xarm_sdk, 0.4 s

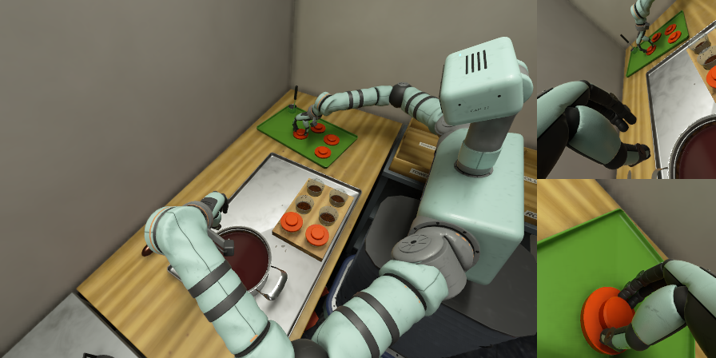R 635 -293 25, 0 -1 -100, 99 -13 0, 36, tips 12 14 105, 18 63 105, 3 62 105. L 520 358 264, 10 -14 -98, -37 91 -17, 27, tips 12 -19 105, 17 -58 105, 4 -59 105. Base. Camera 246 563 772, 36 -54 -76, -84 -54 -2
right.set_servo_cartesian([634.6, -293.1, 24.6, -180.0, 0.3, 82.5])
right.set_gripper_position(380)
right.move_thumb(12.3, 13.9, 104.9)
right.move_index(17.6, 62.8, 105.4)
right.move_middle(3.0, 62.3, 105.3)
left.set_servo_cartesian([520.3, 357.7, 264.2, -170.0, 2.3, -157.3])
left.set_gripper_position(280)
left.move_thumb(12.4, -19.5, 104.8)
left.move_index(17.5, -58.5, 105.4)
left.move_middle(3.6, -58.8, 105.1)
base.move(0.0, 0.0, 0.0)

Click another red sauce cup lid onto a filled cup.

right.set_servo_cartesian([632.3, -289.8, 53.8, -179.9, 0.1, 83.2])
right.set_gripper_position(188)
right.move_thumb(14.3, 36.4, 99.5)
right.move_index(16.8, 48.1, 102.4)
right.move_middle(3.6, 51.9, 103.3)
left.set_servo_cartesian([520.6, 357.4, 264.3, -170.0, 2.2, -157.3])
left.set_gripper_position(276)
left.move_thumb(12.4, -19.6, 104.8)
left.move_index(16.8, -58.4, 105.2)
left.move_middle(3.6, -58.9, 105.1)
base.move(0.0, -0.1, 0.0)
